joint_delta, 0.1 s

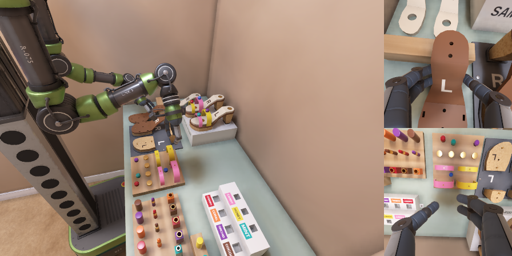R joints 3 -9 117 -41 -103 -101, 393 -307 1046, 0 0 -100, 5 100 0, 32, tips 0 -25 146, 12 24 146, -12 24 146. L joints 10 -12 79 57 -66 32, 452 170 854, 57 -12 -81, -19 -98 0, 51, tips 0 34 145, 12 -35 147, -12 -33 146. Torso joints 835. Base. Camera 188 -795 1539, 39 66 -64, 88 -47 5

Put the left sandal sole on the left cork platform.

R500500500500500500501t500499499i500500500m500501500 L488475578483479555485t500473492i500525494m500522495 B500500500
